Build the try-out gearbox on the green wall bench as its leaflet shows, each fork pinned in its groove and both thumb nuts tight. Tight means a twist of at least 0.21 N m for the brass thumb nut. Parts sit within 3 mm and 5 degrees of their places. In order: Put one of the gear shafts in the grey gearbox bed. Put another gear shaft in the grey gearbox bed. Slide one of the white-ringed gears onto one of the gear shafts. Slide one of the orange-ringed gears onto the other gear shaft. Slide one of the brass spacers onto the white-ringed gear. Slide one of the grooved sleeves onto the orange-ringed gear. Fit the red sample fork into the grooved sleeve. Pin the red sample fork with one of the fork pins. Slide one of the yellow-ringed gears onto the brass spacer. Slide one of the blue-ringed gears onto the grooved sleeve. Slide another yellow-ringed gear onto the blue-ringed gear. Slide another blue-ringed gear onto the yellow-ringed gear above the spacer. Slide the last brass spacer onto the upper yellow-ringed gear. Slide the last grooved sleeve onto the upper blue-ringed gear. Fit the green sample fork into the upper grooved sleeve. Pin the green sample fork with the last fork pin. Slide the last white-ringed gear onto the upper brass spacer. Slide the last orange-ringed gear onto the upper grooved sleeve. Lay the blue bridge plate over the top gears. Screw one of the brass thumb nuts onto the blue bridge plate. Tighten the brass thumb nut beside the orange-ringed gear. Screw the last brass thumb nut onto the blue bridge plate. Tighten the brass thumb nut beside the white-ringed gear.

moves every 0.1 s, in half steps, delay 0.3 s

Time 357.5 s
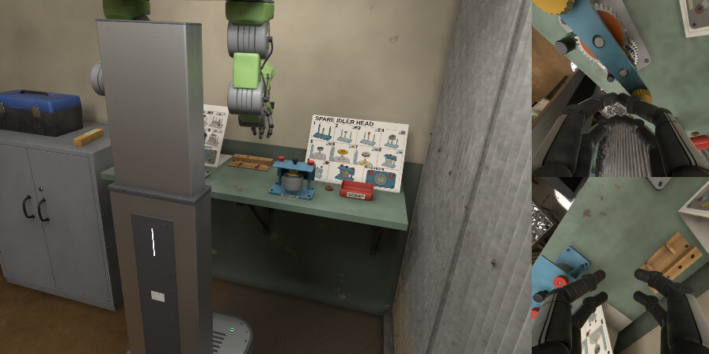C522 R501604636500600500454500589039t518472646i518528646m482527646r482473646e493566564 L431617628522593470581500559000t518501644i518490644m482496645r482507645e398564572

L547500507t500493497i500510496m500513494r500487494
L545502489t500501500i500500501m500503499r500498499
L540504467i500499501m500501499r500499499
L525506451t500501500i500497501r500499499
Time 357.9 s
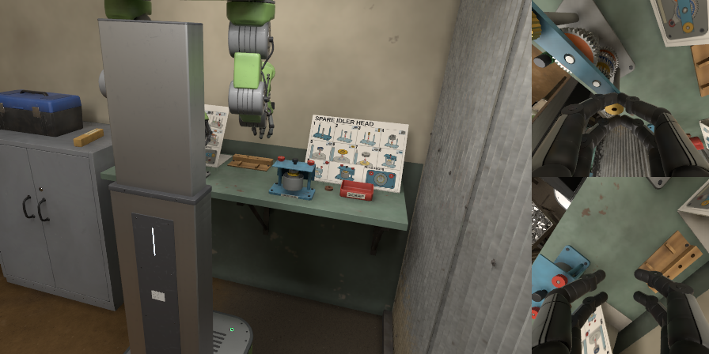C522 R501604636500600500454500589039t518472646i518528646m482527646r482473646e493566563 L438617634522593469581501559000t518501644i518490644m482496645r482506645e401563579

L496506444
L472506447
L456510455i500491504
L447512474
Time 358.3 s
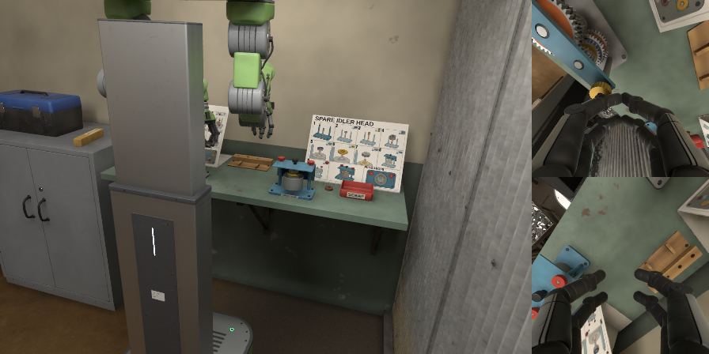C522 R501604636500600500454500589039t518472646i518528646m482527646r482473646e493566563 L444617628522593470581500558000t518507646i518496641m482494645r482508645e401565575

L445506498t500496498i500499501m500505498r500495498
L456500519t501492496i500510496m500512494r500488494
L474496539t501490495i500515493m500517491r500483492
L499494546t500493497i500511495m500513494r500488494
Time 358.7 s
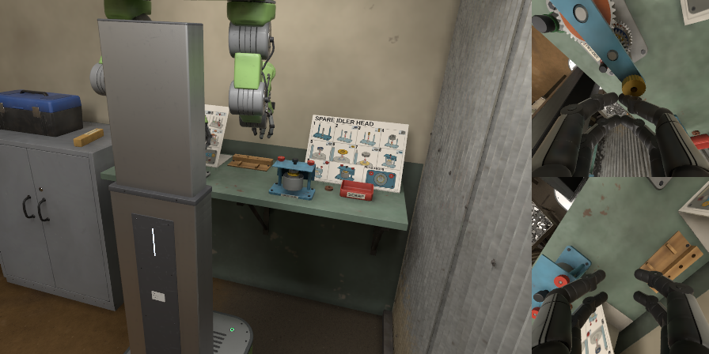C522 R501604635500600500454500589039t518472646i518528646m482527646r482473646e493566563 L436618622522593470581500559000t518504645i518488645m482494645r482508645e398566568

L521496542t500506502i500495502m500496502r500504502
L535498528t500506502i500497502m500498502r500502502
L544498515
L546500499t500501501i500500501r500499500
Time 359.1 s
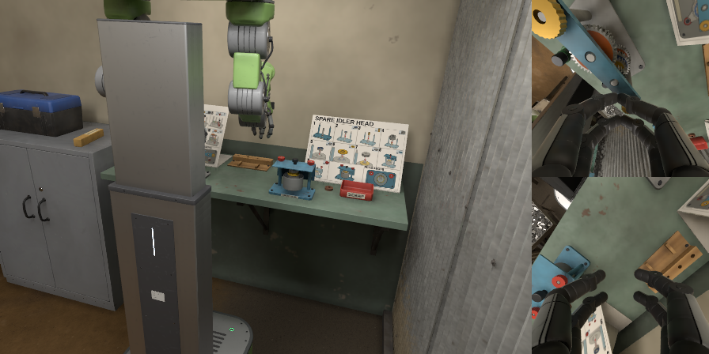C522 R501604636500600500454500589039t518472646i518528646m482527646r482473646e493566563 L433618632522593469581501559000t518502645i518490644m482495645r482507645e399564577

L546504477m500501500r500497500
L535504454t500499500r500497500
L510502443t500499500i500498503m500502500r500497500
L483502442i500495504r500497500
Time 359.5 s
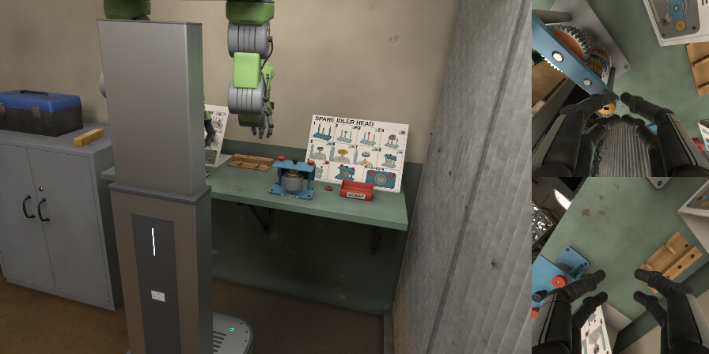C522 R500604637500600500454501589039t518472646i518528646m482527646r482473646e493566563 L442618635521593470581500559000t518507646i518493644m482493647r482508646e402565580

L462506450i500494505
L448510468t500498498i500493504r500499499
L444512486t500495497i500497501m500507497r500494497
L453506512t501492496i500505497m500510495r500490495
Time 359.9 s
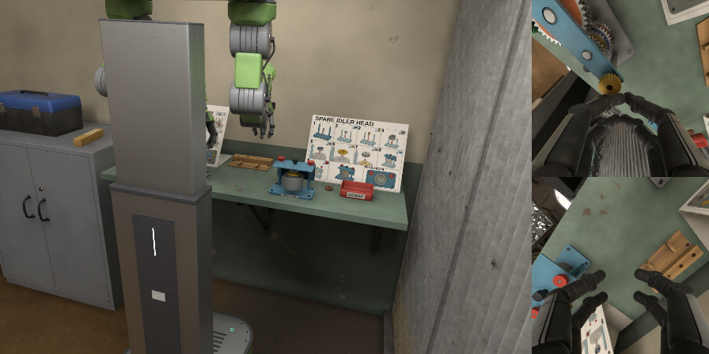C522 R502604635500600500455500589039t518472646i518528646m482527646r482473646e493566563 L443617625522593470581500559000t518510648i518498643m482493647r482507647e401566574

L464500536t502489495i500513493m500517491r500483492
L487496548t501489495i500518490m500521489r500479489
L511498547t501493497i500514493m500516492r500484492
L528498537t500501500i500503499m500506498r500495498
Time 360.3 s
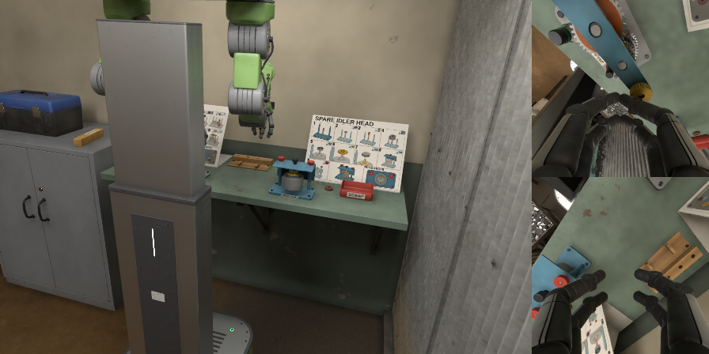C522 R501604635500600500454500589039t518472646i518528646m482527646r482473646e493566564 L432618625522593470581500559000t518504645i518492646m482495646r482506646e398565570

L541496523t500501500i500501499m500504498r500496498
L547498505t500501500r500496498
L545504485r500496498
L537498476506498503500t500502500i500499500m500502498r500498498
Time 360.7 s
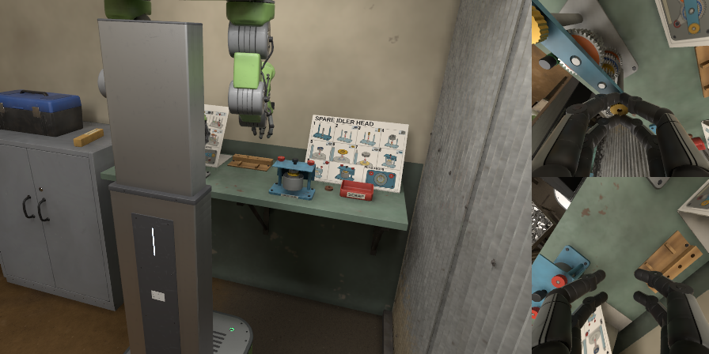C522 R501604636500600500454500589039t518472646i518528646m482527646r482473646e493566564 L436618634522593469581501559000t518505645i518493646m482494647r482506646e400564578

L526486479515498510500t500509501i500489503m500492500r500508500
L506482481524500517500t500518501i500479503m500481500r500518500
L483488478528500519500t500519501i500479502m500478501r500521501
L456496481526500519500m500484500
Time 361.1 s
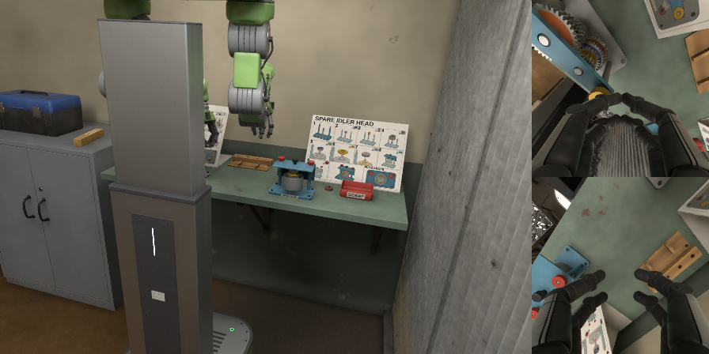C522 R501604636500600500454500589039t518472646i518528646m482527646r482473646e493566563 L444617633519594473581501559000t518508646i518494644m482494646r482507646e403566579

L427500496527500521500i500492500m500492500r500508500
L432500506522500516500t500501500i500498500r500502500
L464500504
L490500501502500504500t500499500i500501500
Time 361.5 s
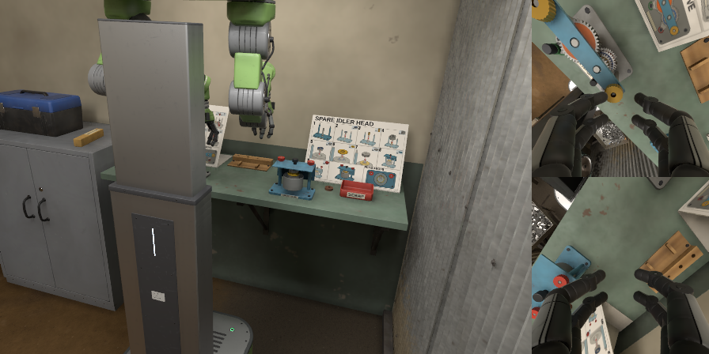C522 R501604636500600500454500589039t518472646i518528646m482527646r482473646e493566563 L436615630503600496581500559039t518528647i518472647m482473647r482527647e398567566

Lm500501500
Lt500499500i500501500r500499500
L502500496500476500500
L500500496500432500500
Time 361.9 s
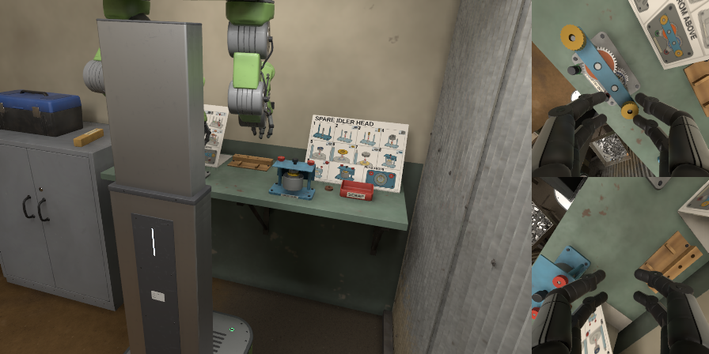C522 R501604636500600500454500589039t518472646i518528646m482527646r482473646e493566563 L431616631500600500581500559039t518528647i518472647m482472647r482528647e397567563

L500500498500402500500
L500500498500392500500
L500500498500392500500
L500498498500392500500e502512504
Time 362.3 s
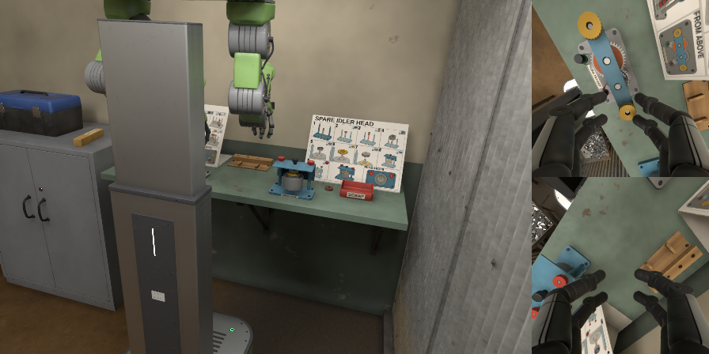C522 R501604636500600500454500589039t518472646i518528646m482527646r482473646e493566563 L431616631500600500557500582038t518527647i518473647m482473647r482527647e397568563

L500498500500392500500
L500498498500392500500
L500498498500392500500
L500500498500390500500
